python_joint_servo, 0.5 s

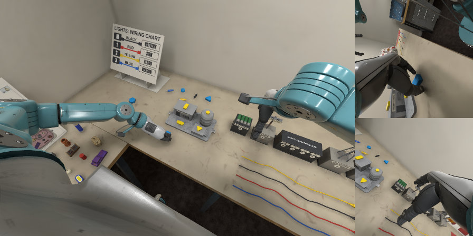R joints 78 22 -73 115 -138 102 -100, 463 -47 263, 0 0 -100, 100 0 0, 96, tips 15 -12 123, 21 106 124, 4 106 125. L joints 26 64 -57 98 113 -30 -111, 404 263 17, 47 -12 -88, 9 99 -9, 26, tips 15 -18 125, 15 -74 126, 7 -44 74. Torso joints 380. Base. Head 29 52. Camera 111 36 610, 55 30 -78, 48 -88 0
right.servo_j([1.353, 0.391, -1.267, 2.014, -2.406, 1.787, -1.754])
right.gripper.move(0.096)
right.move_thumb(0.015, -0.012, 0.123)
right.move_index(0.021, 0.106, 0.124)
right.move_middle(0.004, 0.106, 0.125)
left.servo_j([0.453, 1.116, -0.998, 1.706, 1.967, -0.528, -1.934])
left.gripper.move(0.026)
left.move_thumb(0.015, -0.018, 0.125)
left.move_index(0.015, -0.074, 0.126)
left.move_middle(0.007, -0.044, 0.074)
torso.move(0.380)
base.move(0.000, 0.000, 0.000)
head.move(0.500, 0.899)

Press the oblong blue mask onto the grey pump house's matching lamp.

left.servo_j([0.535, 1.123, -1.039, 1.715, 1.907, -0.603, -1.772])
left.gripper.move(0.024)
left.move_thumb(0.016, -0.020, 0.125)
